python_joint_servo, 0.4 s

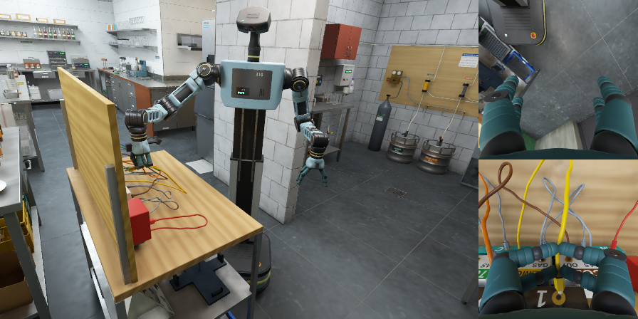R joints 30 42 -15 77 45 -100 -40, 501 -424 1058, -1 0 -100, 74 67 0, 0, tips 19 -6 108, 19 7 109, -19 9 109, -19 -8 108. L joints -29 14 14 122 19 -95 -94, 272 339 953, 0 0 -100, 0 100 0, 112, tips 19 66 131, 19 -66 131, -19 -66 131, -19 66 131. Torso joints 929. Base. Camera 1453 27 1540, -92 -5 -39, -7 100 5
right.servo_j([0.516, 0.736, -0.267, 1.337, 0.781, -1.739, -0.698])
right.gripper.move(0.000)
right.move_thumb(0.019, -0.006, 0.108)
right.move_index(0.019, 0.007, 0.109)
right.move_middle(-0.019, 0.009, 0.109)
right.move_ring(-0.019, -0.008, 0.108)
left.servo_j([-0.506, 0.249, 0.238, 2.126, 0.328, -1.661, -1.636])
left.gripper.move(0.112)
left.move_thumb(0.019, 0.066, 0.131)
left.move_index(0.019, -0.066, 0.131)
left.move_middle(-0.019, -0.066, 0.131)
left.move_ring(-0.019, 0.066, 0.131)
torso.move(0.929)
base.move(0.000, 0.000, 0.000)

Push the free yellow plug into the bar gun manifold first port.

right.servo_j([0.526, 0.734, -0.271, 1.319, 0.774, -1.732, -0.702])
right.move_thumb(0.019, 0.008, 0.095)
right.move_index(0.019, -0.014, 0.087)
right.move_middle(-0.019, -0.012, 0.087)
right.move_ring(-0.019, 0.012, 0.087)
